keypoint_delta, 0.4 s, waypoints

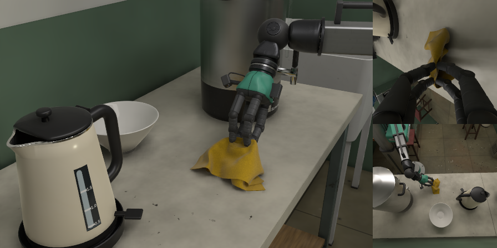R 107 410 753, -33 78 -53, 42 62 66, 0, tips 18 -4 146, 18 11 145, -18 7 146, -18 -7 146. Camera 479, -1 44 90, 100 3 0

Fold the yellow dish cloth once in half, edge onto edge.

R500501499501502501501502501t501524485i500466479m500465476r500535477
